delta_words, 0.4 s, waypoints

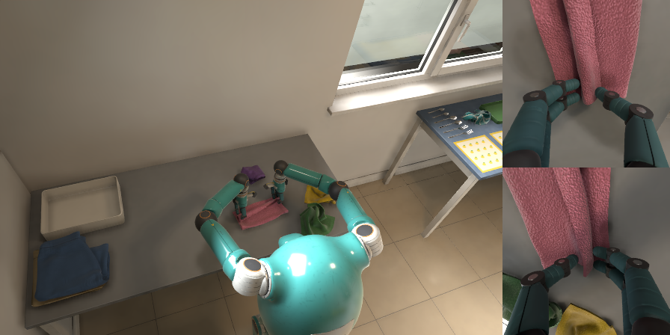R 244 1534 1100, 5 99 -10, -34 11 93, 21, tips 0 -20 145, 12 18 146, -12 18 146. L 50 1532 994, 4 99 -15, 34 -16 -93, 22, tips 0 22 144, 12 -18 146, -12 -17 146. Base. Camera 1567, 5 76 65, 100 -7 0

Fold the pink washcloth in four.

R left 2 away 6 tipaway 5 tipleft 2 open 24t500488501i500513501m500511501 L left 1 down 1 away 6 tipaway 5 tipleft 2 open 23t500510501i500488500m500486501
